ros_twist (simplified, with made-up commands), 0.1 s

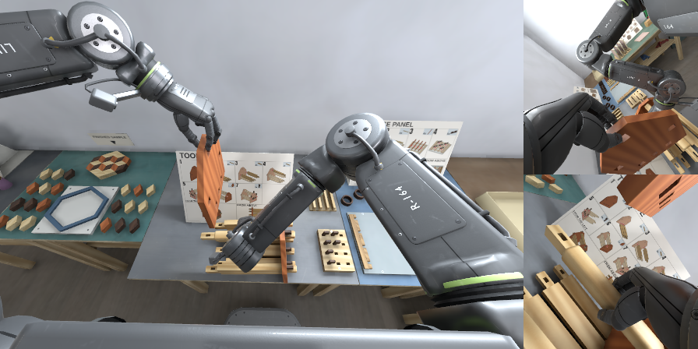R 351 49 159, 0 -13 -99, 98 17 -3, 11, tips 14 24 104, 20 49 105, 5 46 104, -9 38 49, -17 32 46. L 425 129 473, 0 0 -100, -1 100 0, 9, tips 12 -27 105, 19 -48 106, 5 -48 106, -8 -34 49, -17 -32 45. Base. Camera 131 5 737, 63 1 -78, 2 -100 0

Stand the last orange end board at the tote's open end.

right_twist: {linear: {x: -0.001, y: -0.013, z: 0.000}, angular: {x: 0.12, y: 0.00, z: -0.07}}
right_gripper: {position: 0.001}
right_thumb: {thumb_x: 0.000, thumb_y: 0.000, thumb_z: 0.000}
right_index: {index_x: 0.000, index_y: 0.000, index_z: 0.000}
right_middle: {middle_x: 0.000, middle_y: 0.000, middle_z: 0.000}
right_ring: {ring_x: 0.000, ring_y: 0.000, ring_z: 0.000}
right_little: {little_x: 0.000, little_y: 0.000, little_z: 0.000}
left_twist: {linear: {x: 0.000, y: -0.003, z: 0.001}, angular: {x: 0.00, y: 0.00, z: 0.00}}
left_gripper: {position: 0.000}
left_thumb: {thumb_x: 0.000, thumb_y: 0.000, thumb_z: 0.000}
left_index: {index_x: 0.000, index_y: 0.000, index_z: 0.000}
left_middle: {middle_x: 0.000, middle_y: 0.000, middle_z: 0.000}
left_ring: {ring_x: 0.000, ring_y: 0.000, ring_z: 0.000}
left_little: {little_x: 0.000, little_y: 0.000, little_z: 0.000}
cmd_vel: {linear: {x: 0.000, y: 0.000}, angular: {z: 0.00}}
